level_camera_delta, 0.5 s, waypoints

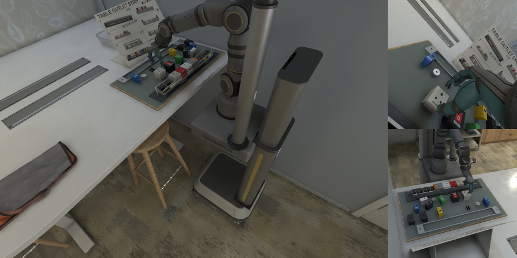R -219 509 867, 0 100 0, -80 0 60, 56, tips 13 5 104, 17 74 105, 4 74 105. Base. Camera 1607, -5 77 64, 100 6 0

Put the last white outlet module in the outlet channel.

R502544502500500500499t500500500i500500500m500500500 B500500500
